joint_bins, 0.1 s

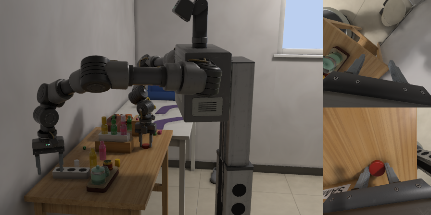R joints 73 64 -123 130 -53 -35 72, 270 -379 16, 0 0 -100, -96 26 0, 43. L joints 98 14 -127 65 -60 21 69, 641 220 152, 0 0 -100, 97 25 0, 68. Torso joints 826. Camera 309 1539 733, -6 -96 -26, -100 7 0

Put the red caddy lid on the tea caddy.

134 127 124 131 127 129 133 73 128 128 128 128 128 128 128 157 128
